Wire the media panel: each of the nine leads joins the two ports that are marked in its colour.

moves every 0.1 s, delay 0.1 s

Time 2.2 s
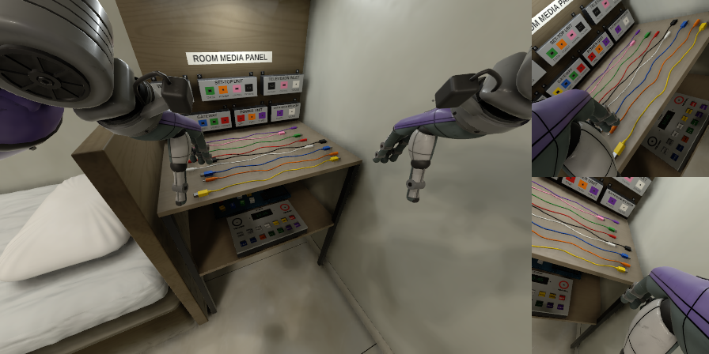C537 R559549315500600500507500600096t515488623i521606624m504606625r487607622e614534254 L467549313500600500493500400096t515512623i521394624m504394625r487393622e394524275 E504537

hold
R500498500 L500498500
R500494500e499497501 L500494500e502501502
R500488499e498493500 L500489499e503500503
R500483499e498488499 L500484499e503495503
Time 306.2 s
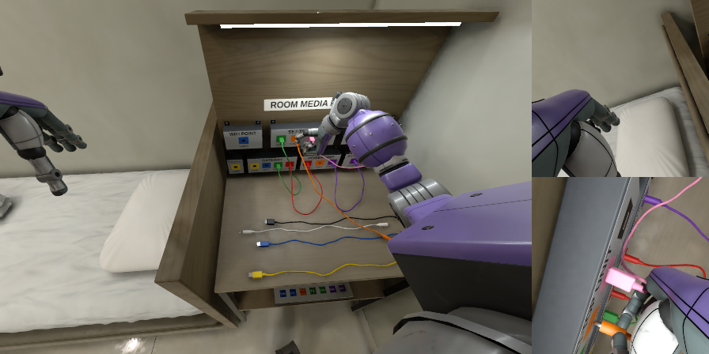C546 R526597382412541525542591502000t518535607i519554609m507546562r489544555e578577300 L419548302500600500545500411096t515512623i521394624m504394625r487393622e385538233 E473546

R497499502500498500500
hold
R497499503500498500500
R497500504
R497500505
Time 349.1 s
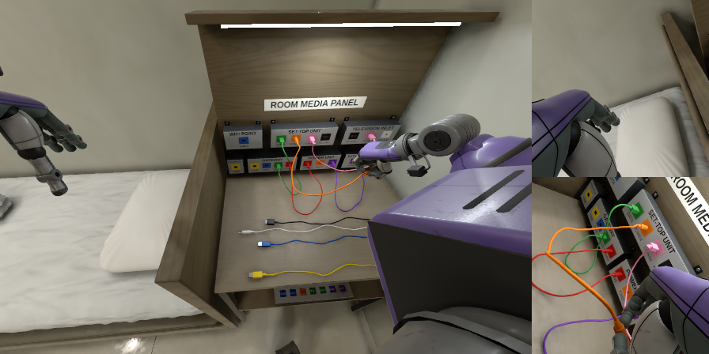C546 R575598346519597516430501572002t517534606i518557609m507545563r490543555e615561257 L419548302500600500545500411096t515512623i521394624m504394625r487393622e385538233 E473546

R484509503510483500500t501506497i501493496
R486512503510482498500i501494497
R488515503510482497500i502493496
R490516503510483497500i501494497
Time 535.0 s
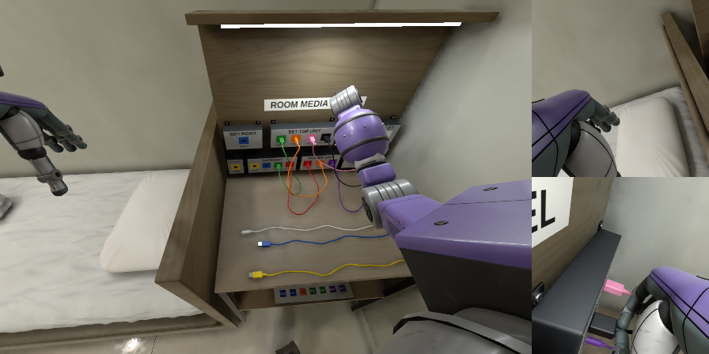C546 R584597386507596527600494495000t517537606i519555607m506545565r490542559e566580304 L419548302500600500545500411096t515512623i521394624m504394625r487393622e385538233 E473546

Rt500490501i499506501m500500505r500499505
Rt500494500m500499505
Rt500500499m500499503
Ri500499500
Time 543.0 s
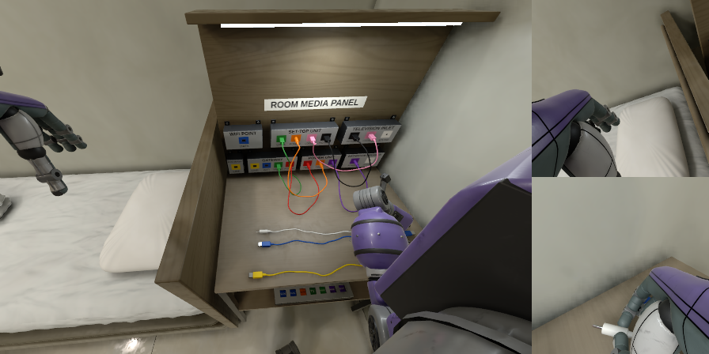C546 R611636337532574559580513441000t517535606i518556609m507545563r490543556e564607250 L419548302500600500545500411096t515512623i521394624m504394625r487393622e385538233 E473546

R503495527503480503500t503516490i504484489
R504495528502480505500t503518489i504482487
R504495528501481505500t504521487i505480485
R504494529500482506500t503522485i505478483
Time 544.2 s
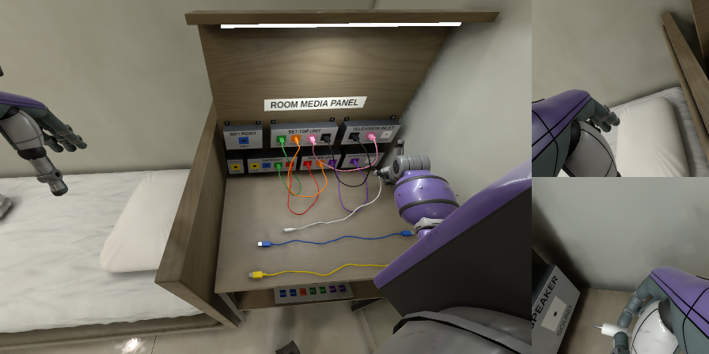C546 R613630379464573558591540507000t517536606i519556609m507545563r490543556e588588279 L419548302500600500545500411096t515512623i521394624m504394625r487393622e385538233 E473546

R501498520
R500500510
Rt503519488i504481486m500500499
Rt502514491i503485489m500501498r500501499
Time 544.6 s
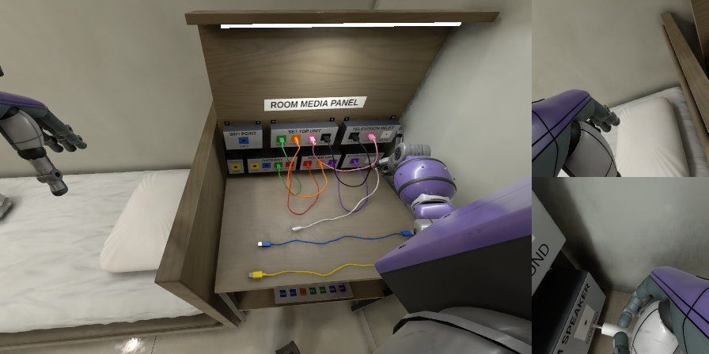C546 R614629387460573555590542510000t517536606i519556609m507545563r490543556e587584285 L419548302500600500545500411096t515512623i521394624m504394625r487393622e385538233 E473546

Rt502510494i502489492
R499500501499501500500i502489493m500501500
R499500502494501500500m500500501r500499500
R499500504490502500500
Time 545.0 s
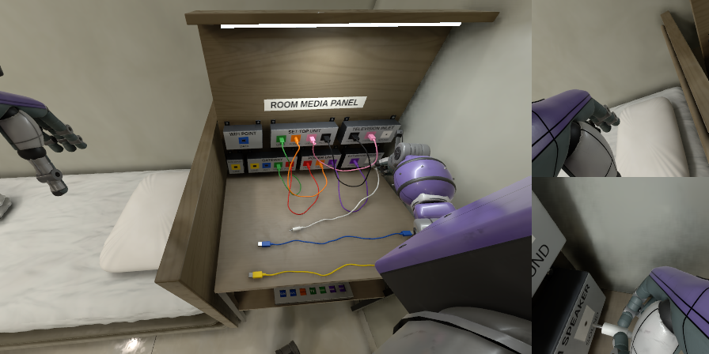C546 R613629387461574555590542509001t517535606i518556609m507546561r490544555e587583286 L419548302500600500545500411096t515512623i521394624m504394625r487393622e385538233 E473546

R500500504492502500500
R500499503
R500500501
hold
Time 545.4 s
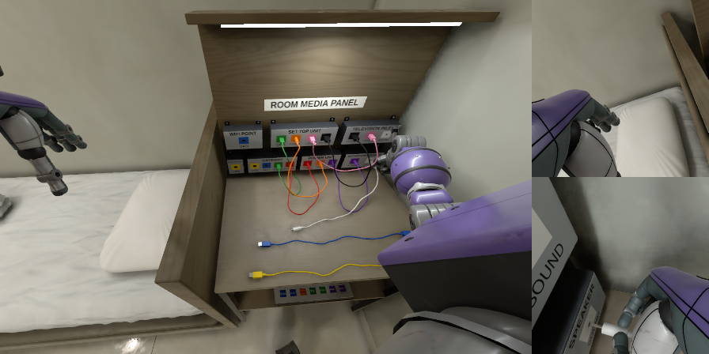C546 R613629388461578549590543503001t517535606i518556609m507546562r490543555e586580291 L419548302500600500545500411096t515512623i521394624m504394625r487393622e385538233 E473546

hold
hold
R500500501500498500500
R500500502499497500500
R500499503
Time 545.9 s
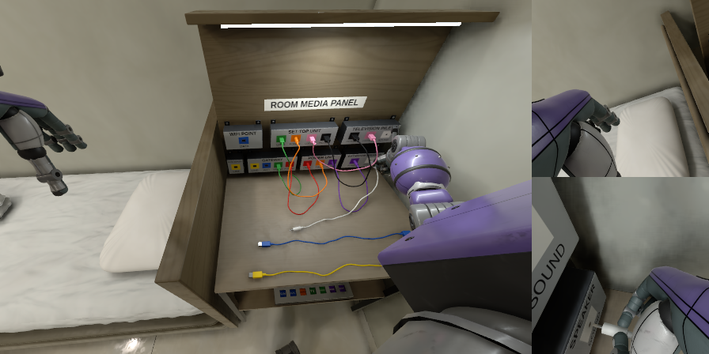C546 R613630388461578549590542504001t517535606i519556609m507546562r490543555e586580291 L419548302500600500545500411096t515512623i521394624m504394625r487393622e385538233 E473546

R500499504500499500500
R500500505
R500500505
hold
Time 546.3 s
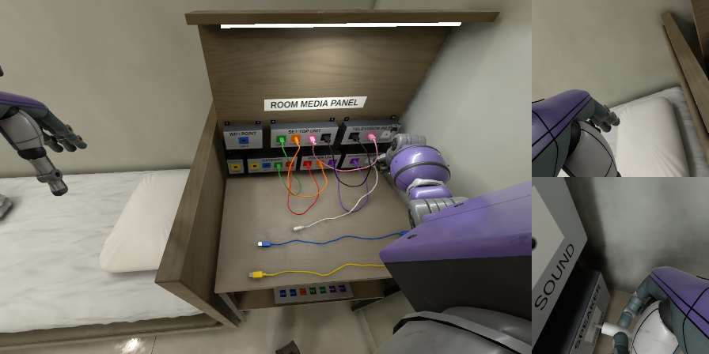C546 R613629390460578547590543506001t517535606i518556608m507546562r490543555e585578294 L419548302500600500545500411096t515512623i521394624m504394625r487393622e385538233 E473546

Rt503513493i503487491r500500501
Rt503515492i503485490
Rt503517490i504483488
Rt504521487i505480485
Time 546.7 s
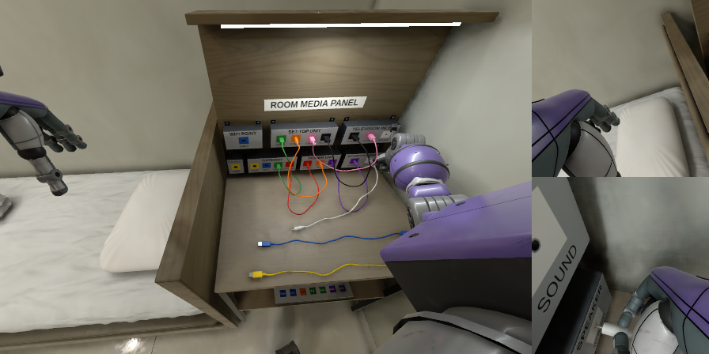C546 R613630390460578547590543506001t517535606i519556609m507546562r490543556e585578294 L419548302500600500545500411096t515512623i521394624m504394625r487393622e385538233 E473546

R499499503t504523485i505479483
R499499504
R499499505
R498500506
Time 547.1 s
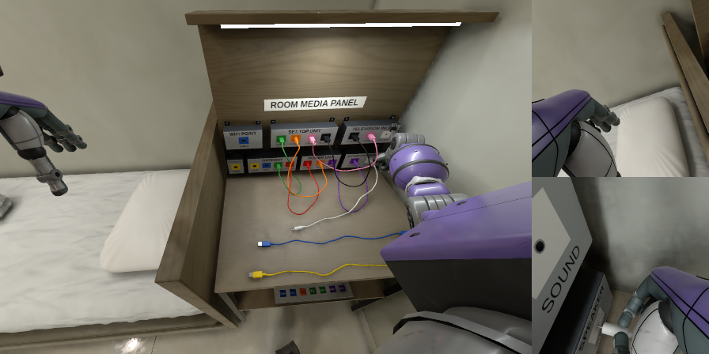C546 R613629391460578548590543506000t517536606i518556609m507546562r490543556e585578294 L419548302500600500545500411096t515512623i521394624m504394625r487393622e385538233 E473546

R498499506
R498499507
R498498507
R498498507
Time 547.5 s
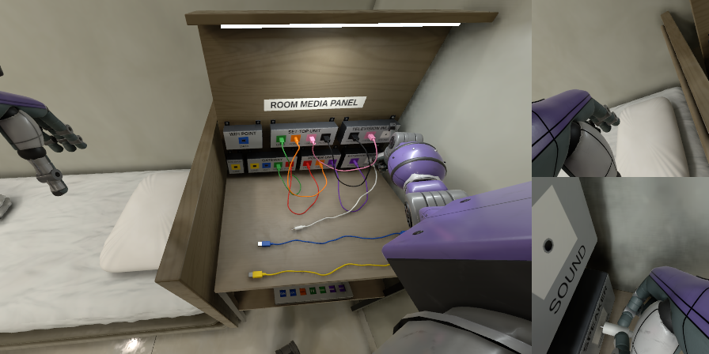C546 R613630392460579547590543505000t516536606i518556608m507546562r490543556e584577296 L419548302500600500545500411096t515512623i521394624m504394625r487393622e385538233 E473546

R498498507
hold
hold
hold
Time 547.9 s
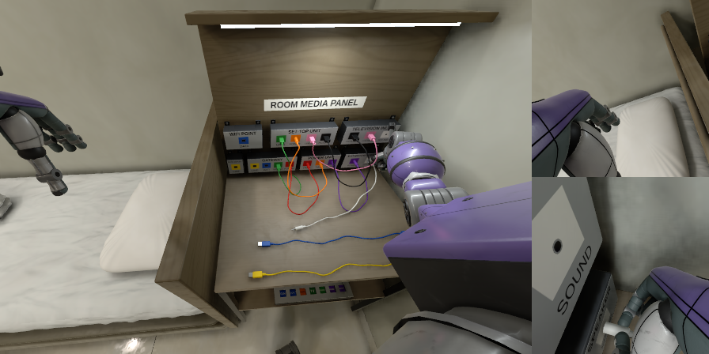C546 R613630393460579547590543505000t516536605i518557608m507546562r490543556e583576297 L419548302500600500545500411096t515512623i521394624m504394625r487393622e385538233 E473546

hold
R498498505
R498498506
R498498506
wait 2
R498498506
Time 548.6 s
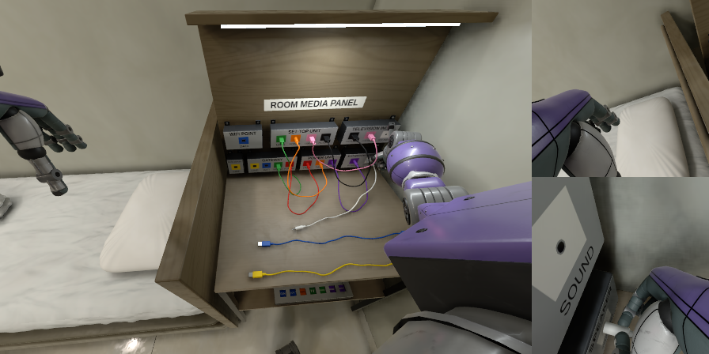C546 R613630393460579547590543505000t516536605i518557608m507546562r490543556e583576298 L419548302500600500545500411096t515512623i521394624m504394625r487393622e385538233 E473546

hold
R498498507
Rt506522486
hold
Rt505521486
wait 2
R498498505
